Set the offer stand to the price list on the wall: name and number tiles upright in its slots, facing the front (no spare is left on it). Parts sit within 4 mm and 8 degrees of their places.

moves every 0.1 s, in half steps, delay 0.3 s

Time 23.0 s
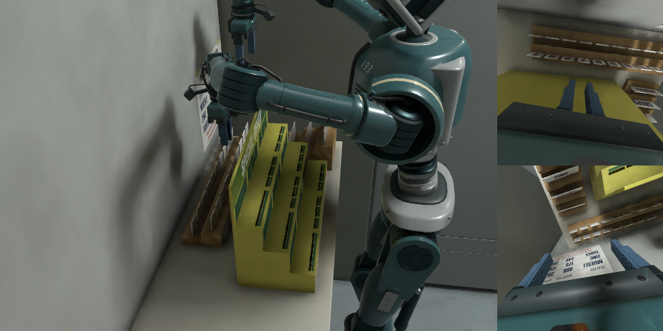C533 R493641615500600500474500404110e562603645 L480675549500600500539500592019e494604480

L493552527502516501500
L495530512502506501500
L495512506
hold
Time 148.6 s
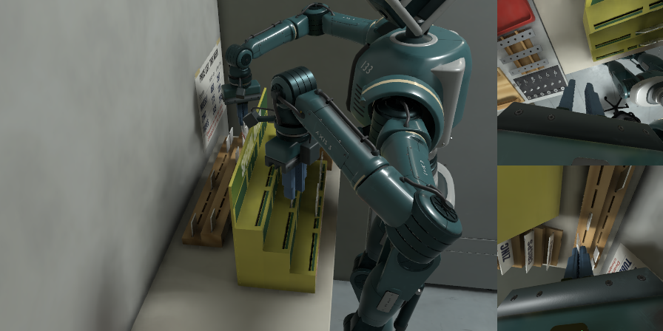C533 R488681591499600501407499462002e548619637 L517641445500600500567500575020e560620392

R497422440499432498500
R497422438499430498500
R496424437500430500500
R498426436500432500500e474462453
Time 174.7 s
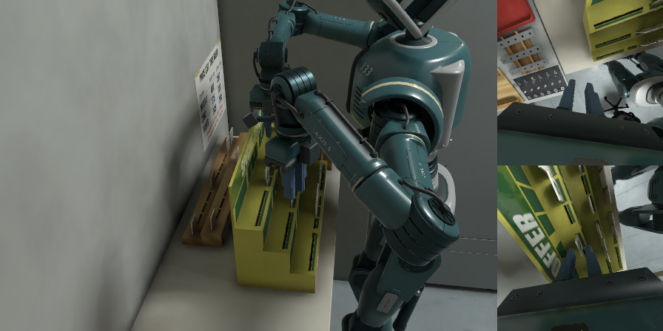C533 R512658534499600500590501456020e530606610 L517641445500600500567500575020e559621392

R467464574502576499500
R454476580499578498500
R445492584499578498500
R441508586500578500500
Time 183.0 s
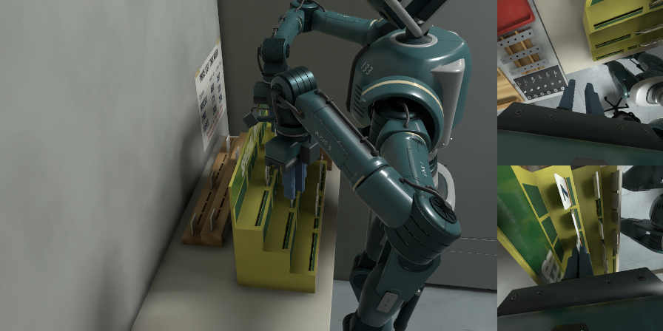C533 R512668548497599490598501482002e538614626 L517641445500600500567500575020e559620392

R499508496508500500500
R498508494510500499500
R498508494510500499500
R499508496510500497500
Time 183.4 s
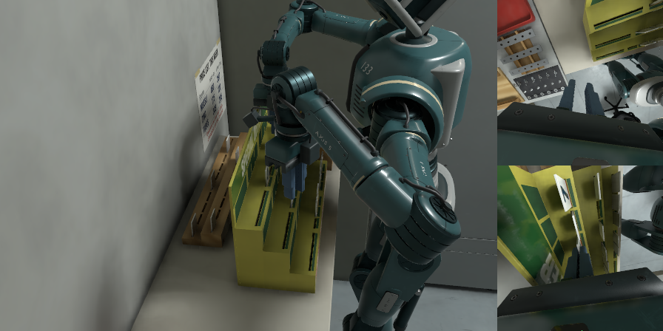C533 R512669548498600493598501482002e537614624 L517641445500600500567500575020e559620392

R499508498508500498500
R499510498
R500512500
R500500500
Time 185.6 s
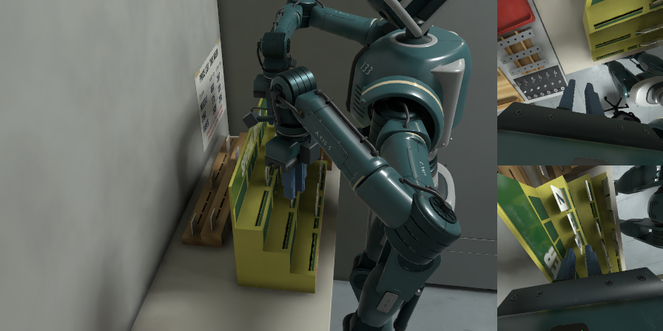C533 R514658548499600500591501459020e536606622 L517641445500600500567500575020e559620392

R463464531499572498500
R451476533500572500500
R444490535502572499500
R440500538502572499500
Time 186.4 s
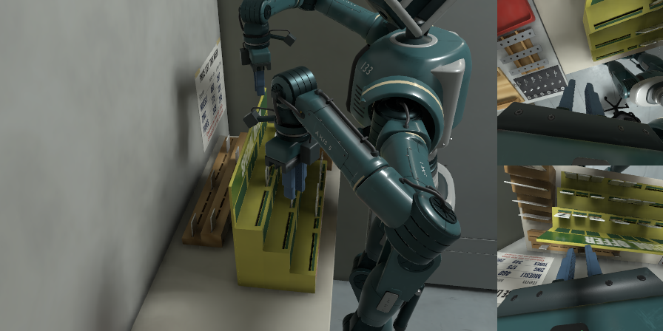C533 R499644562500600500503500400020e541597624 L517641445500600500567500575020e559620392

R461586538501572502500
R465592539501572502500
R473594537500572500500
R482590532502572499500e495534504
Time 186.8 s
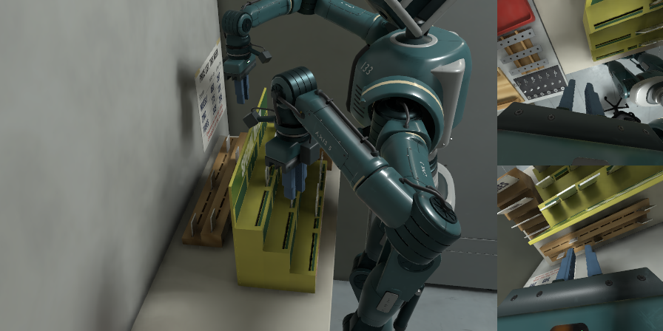C533 R488658570501600500450500414020e540604626 L517641445500600500567500575020e559621392

R487584529502572501500e497528503
R493582525501572502500
R496580524501570502500
R500576521500568500500
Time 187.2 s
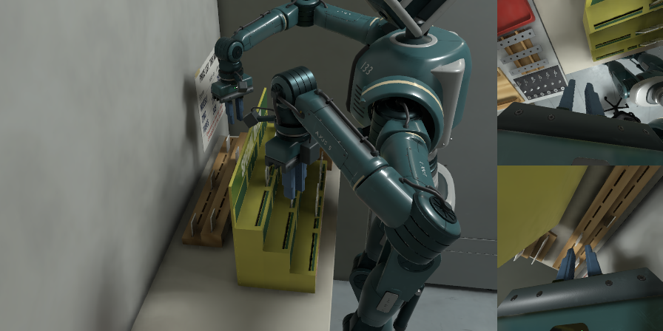C533 R483679578501600500411501454020e539612627 L517641445500600500567500575020e559621392

R500566515500556500500
R500552508500538500500
R501532502500520500500
R498516501501508502500e495504497
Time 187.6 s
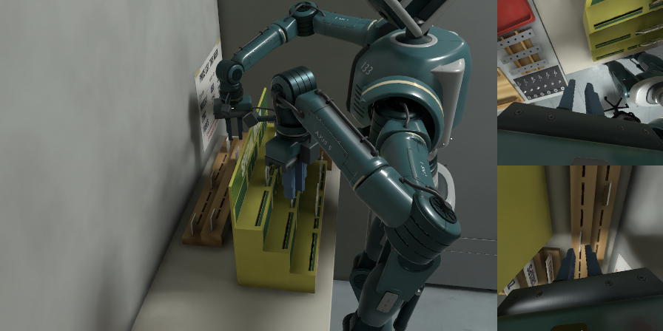C533 R482696583501600500400501504020e539621628 L517641445500600500567500575020e559620392

R498506501501504502500e498496499
R500502500
hold
hold
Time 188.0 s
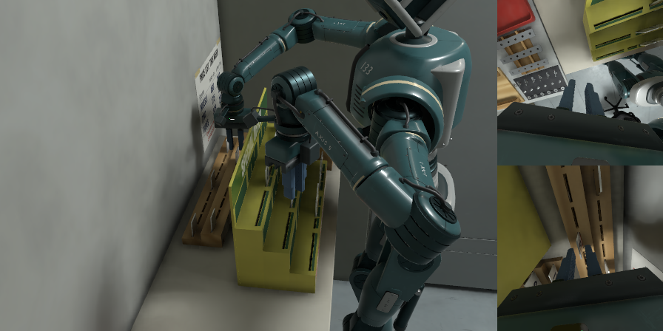C533 R482702584500600500402500518020e538622627 L517641445500600500567500575020e559620392

hold
R500510500500498500500
R502520499
R502522499
R500516500502500501500
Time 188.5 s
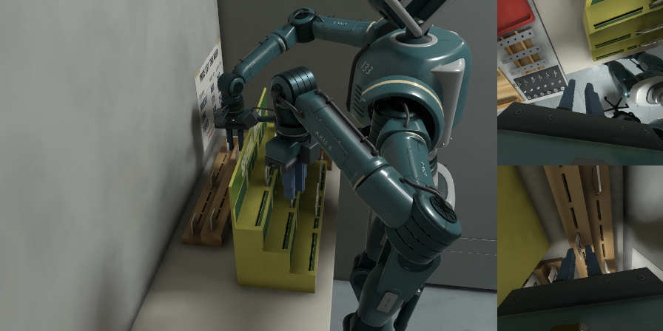C533 R482703584500600500402500519020e538623627 L517641445500600500567500575020e559620392

R500510500
R500504500500500500480
R500502500
hold
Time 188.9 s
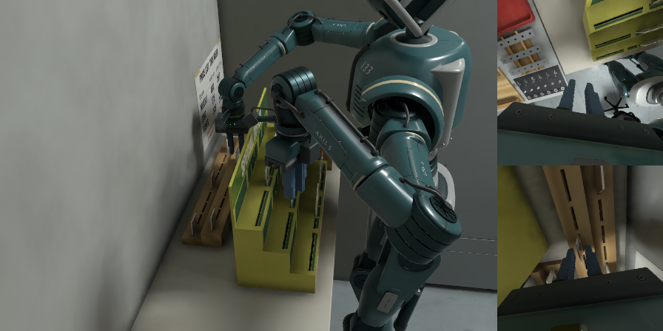C533 R482707584499600501402499518020e538625627 L517641445500600500567500575020e559620392

hold
hold
hold
R500498500
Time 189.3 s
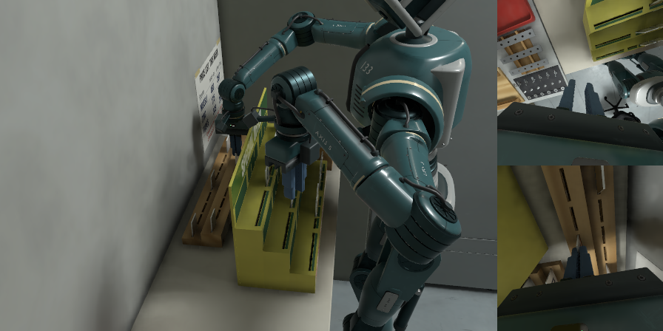C533 R482707584499600501402499518002e538625627 L517641445500600500567500575020e559620392

R502484499
R502466499500496500500
R503446503500484500500
R502432508500468500500e512462513
R506426513499452498500e515460515
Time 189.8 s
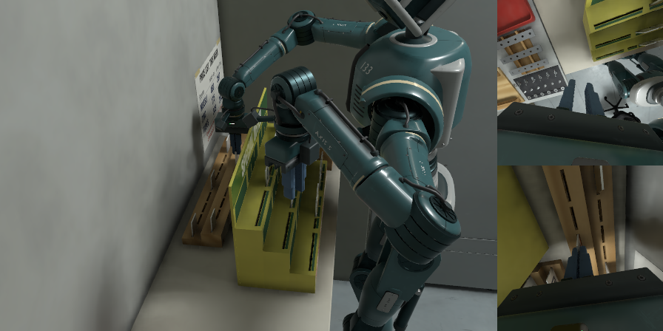C533 R482704584499600501401499517002e538623627 L517641445500600500567500575020e559620392

R511422518499438498500e523460521
R521414521500432500500
R529408521500432500500
R539402518499432498500
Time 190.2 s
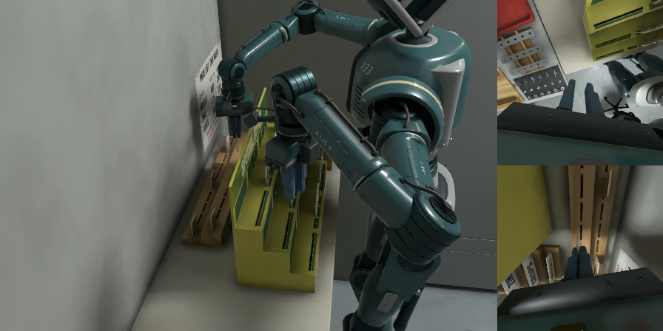C533 R483687587499600501402500482002e542615631 L517641445500600500567500575020e559621392

R544398516499432498500
R550398515499432498500e545458525
R553400512499432498500e543458521
R558398500499432498500
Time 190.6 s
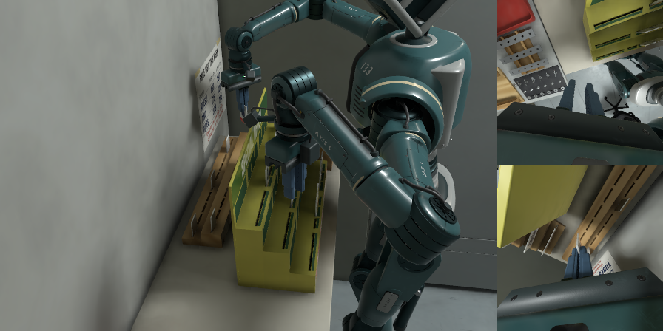C533 R491666591499600500424499435002e551606638 L517641445500600500567500575020e559621392

R563402488499432498500
R568414474500432500500
R570432461498432501500
R561468453496432499500
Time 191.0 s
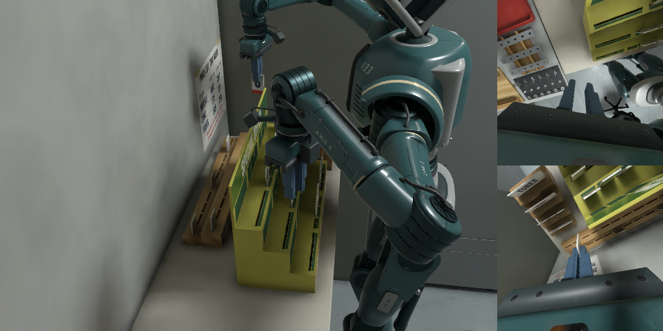C533 R504644591499600500466500406002e560598642 L517641445500600500567500575020e559620392

R548504451496432499500e500500500
R537532448494434502500
R530550446495434504500
R526562445495432504500
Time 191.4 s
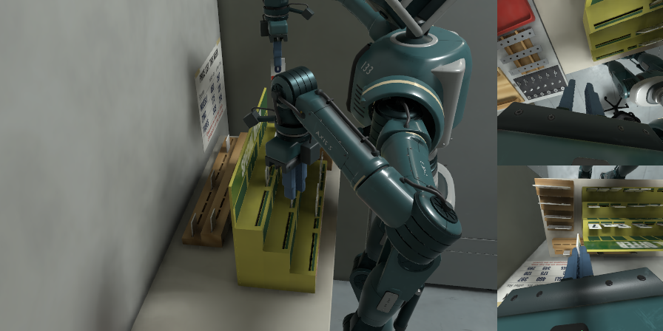C533 R518636582499600498518498402002e563596643 L517641445500600500567500575020e559620392

R524568445495432504500
R520572448497432503500
R519574449497434505500e464530483
R518574453495434506500
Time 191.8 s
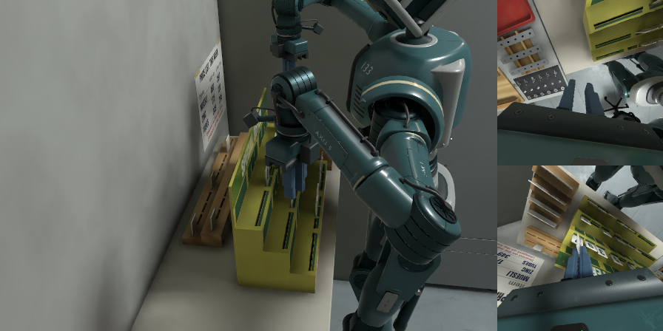C533 R524649570499600494565496424002e557602641 L517641445500600500567500575020e559621392

R515574458496436507500
R510580470495448506500
R506584484497464503500
R502570493499482502500
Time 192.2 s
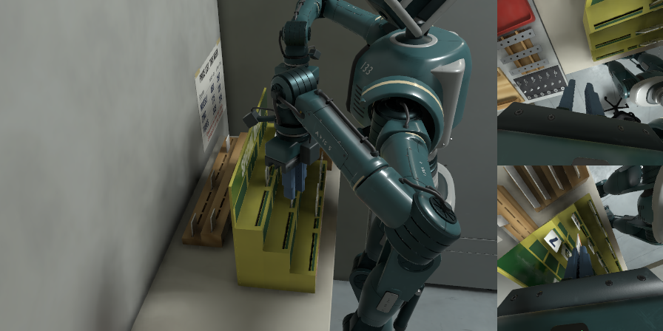C533 R528665559499600491594498465002e549611637 L517641445500600500567500575020e559620392

R501550498
R502528499
R500512500
hold
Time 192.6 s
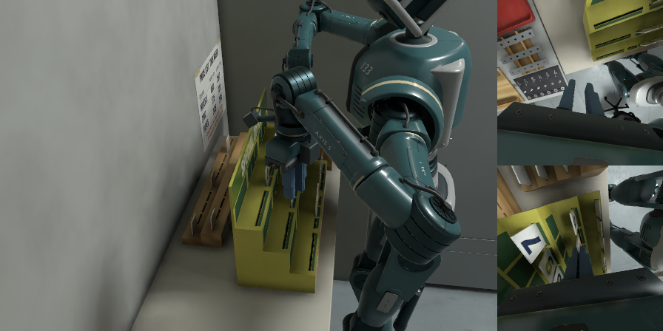C533 R528681557499599490598500482002e546620636 L517641445500600500567500575020e559620392

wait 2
R500502500
R500508500
R500510500501500502500
R501510502
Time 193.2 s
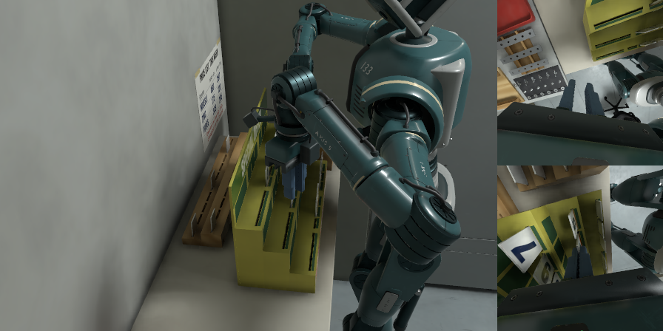C533 R528682557498599490598500482002e546621636 L517641445500600500567500575020e559620392

R501508504e504496505
R501506502
R500506500504500499500
R499508498508500498500
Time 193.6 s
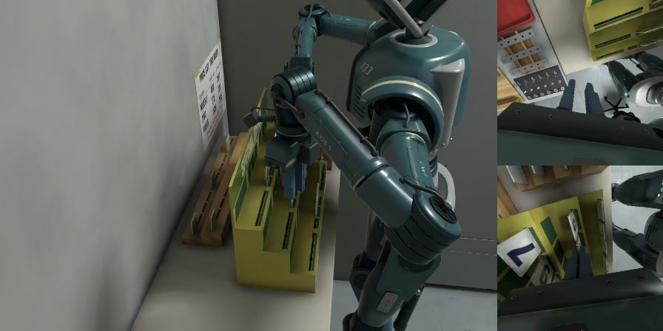C533 R529685557498599490598501482002e547622636 L517641445500600500567500575020e559620392

R499508496510500499500
R499508496510500499500
R499508496510500497500
R499510496508500498500
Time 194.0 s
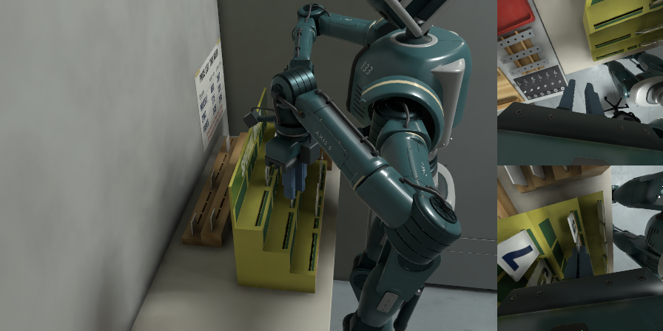C533 R528686557498600494598500482002e544621633 L517641445500600500567500575020e559620392

R499510498
R500510500
R500510500
R500500500
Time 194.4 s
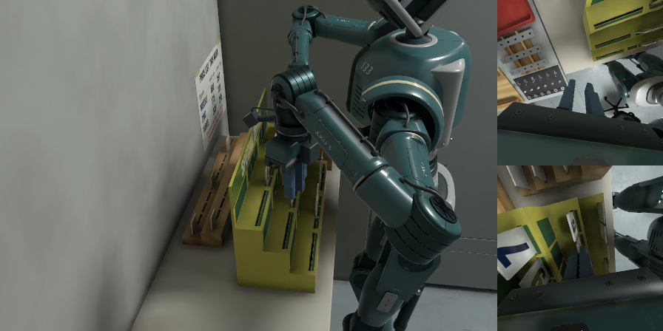C533 R528688556499600500598501482002e540622630 L517641445500600500567500575020e559620392

hold
hold
hold
hold
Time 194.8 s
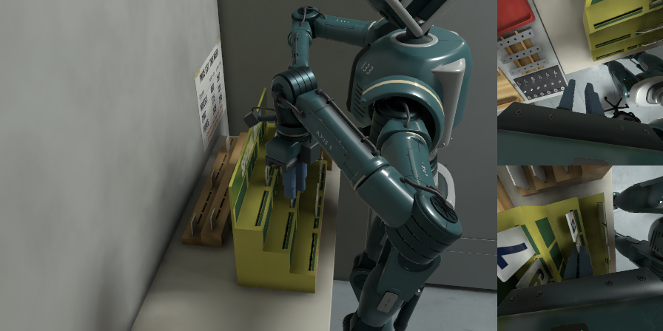C533 R528688556499600500598501482002e541622630 L517642445500600500567500575020e559620392

hold
R500500500500500500518
hold
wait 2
R500498500
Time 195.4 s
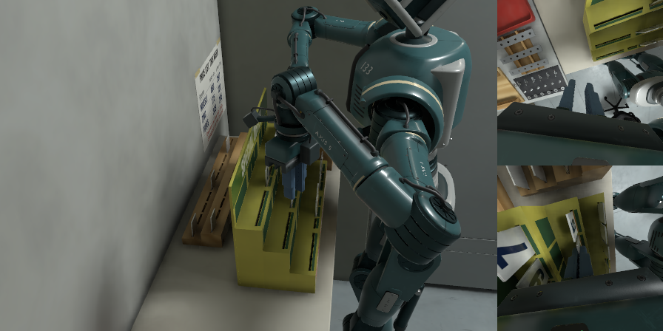C533 R528688556499600500598501482008e541622630 L517641445500600500567500575020e559620392

R500480500
R499456502
R497428511
R495408524
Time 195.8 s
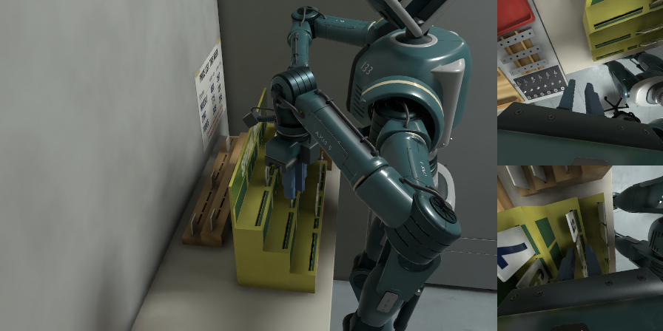C533 R528688556500600500598500482020e541621630 L517641445500600500567500575020e559620392

R483398540
R471398550
R460400557
R451404562e537462521
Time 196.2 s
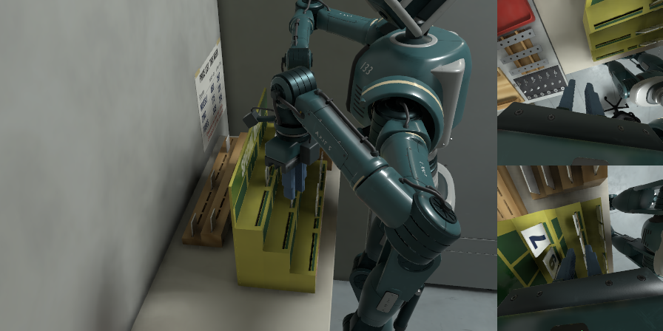C533 R527670560499600500598501482020e546611635 L517641445500600500567500574020e559620392

R439422563e527470513
R430440562
R434464552
R447482540
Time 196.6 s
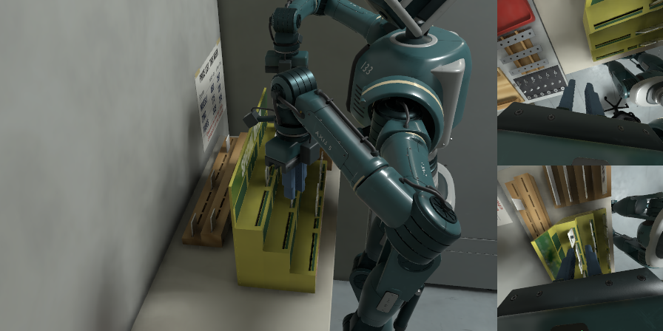C533 R518649573500600500598500482020e554604639 L517641445500600500567500575020e559620392

R469494523
hold
hold
R499500498500500500500
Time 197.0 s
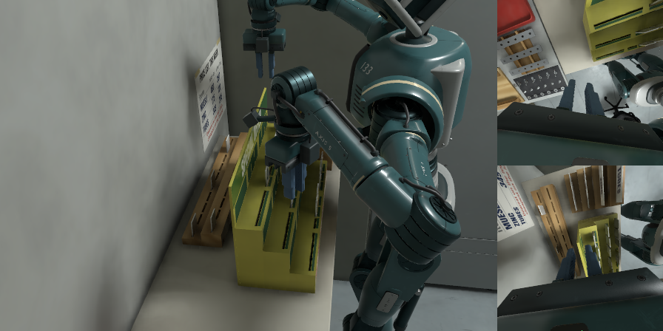C533 R505641583500600500598500482020e554603639 L517641445500600500567500575020e559620392

hold
hold
B499502498
B498507495
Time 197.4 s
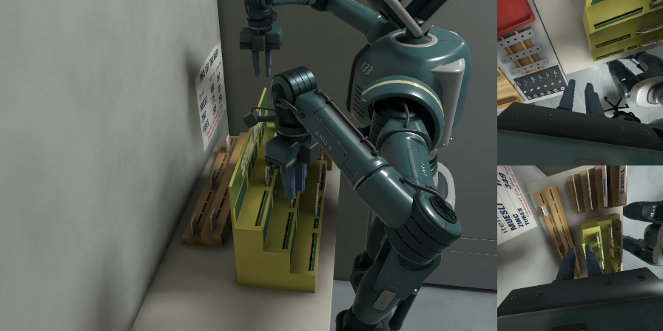C533 R505641583500600500598500482020e553603639 L517641445500600500567500575020e559620392

B497512492
B495517489
B494522486
B493526483
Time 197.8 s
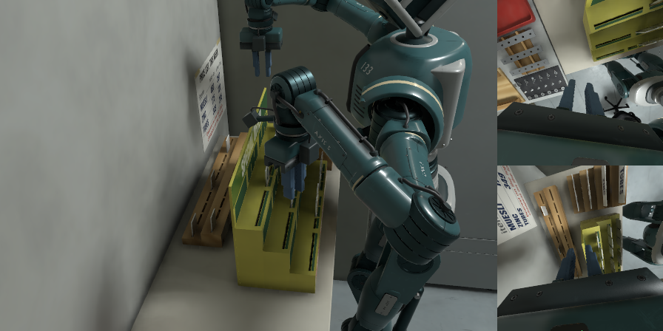C533 R505641583500600500598500481020e555603637 L517641444500600500567500574020e557620390

B492529480
B492532478
R500500500 B491534477
B491536477
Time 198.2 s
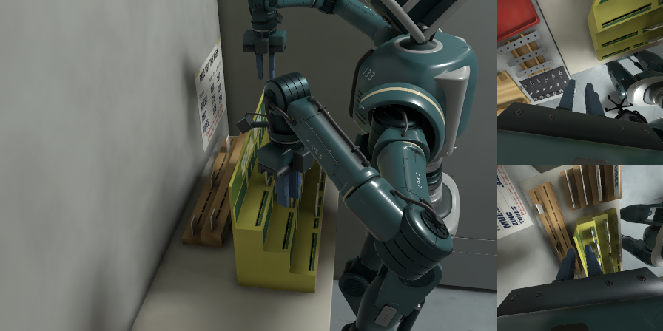C533 R508641576500600500597500476020e561603627 L513641437500600500571500571020e551620381

B491536476
B491536476
B490535476
B491533478
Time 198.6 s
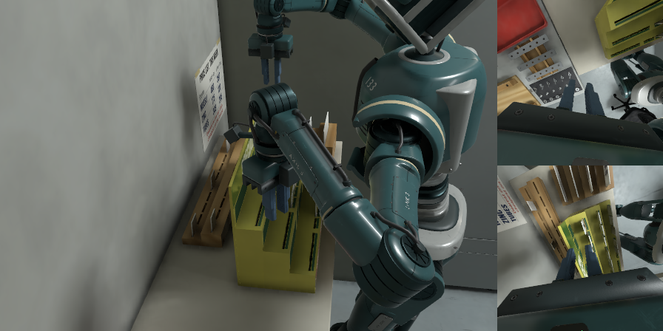C533 R511641566500600500595500469020e568603613 L506641427500600500576500565020e540620368

B492530479
B493527482
B494524484
B495520487
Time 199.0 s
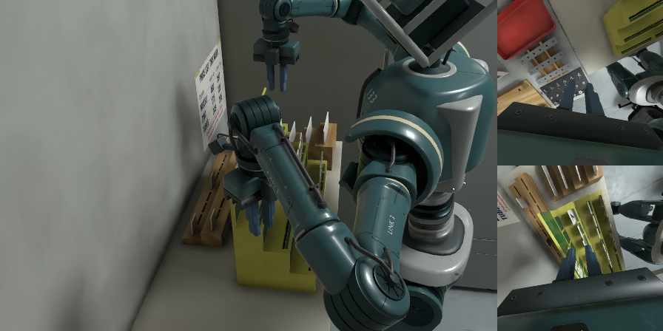C533 R515641556500600500593500463020e574603600 L499641418500600500580500560020e529620357

B496514490
B497509493
B498505497
hold
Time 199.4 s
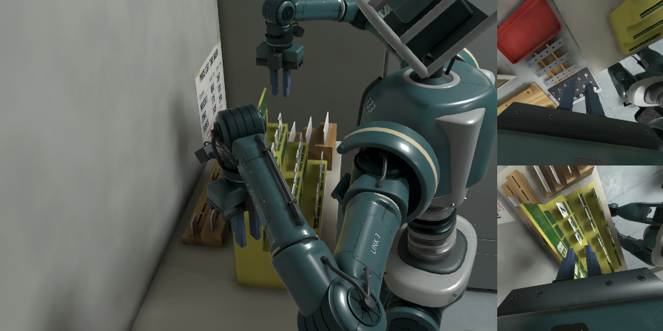C533 R516641550500600500591500458020e577603591 L494642412500600500583500556020e522620351

hold
hold
R502504506500514500500
R505510511500528500500
